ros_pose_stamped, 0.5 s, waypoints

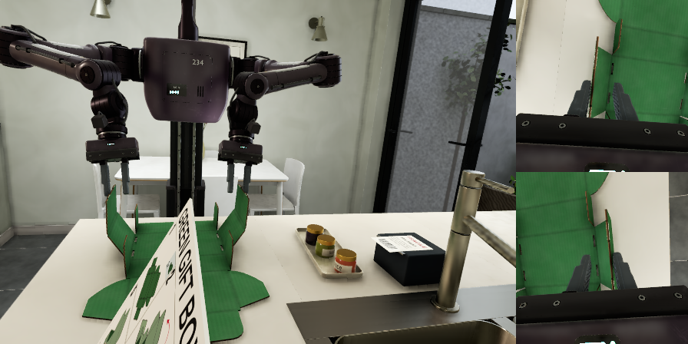R 508 -157 150, 37 12 -92, 4 -99 -11, 30. L 489 137 150, 38 -7 -92, 9 -99 11, 30. Base. Camera 1302 9 388, -95 21 -22, 20 98 7
right_pose: {position: {x: 0.5084, y: -0.1565, z: 0.1497}, orientation: {x: -0.980, y: -0.008, z: -0.191, w: 0.060}}
right_gripper: {position: 0.0300}
left_pose: {position: {x: 0.4893, y: 0.1371, z: 0.1498}, orientation: {x: 0.978, y: 0.056, z: 0.193, w: 0.046}}
left_gripper: {position: 0.0303}
base: {forward: 0.0000, left: 0.0000, turn_left: 0.000}

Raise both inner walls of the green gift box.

right_pose: {position: {x: 0.5043, y: -0.1300, z: 0.1504}, orientation: {x: -0.981, y: -0.034, z: -0.191, w: 0.008}}
right_gripper: {position: 0.0299}
left_pose: {position: {x: 0.4889, y: 0.1092, z: 0.1498}, orientation: {x: 0.981, y: 0.034, z: 0.189, w: -0.007}}
left_gripper: {position: 0.0302}
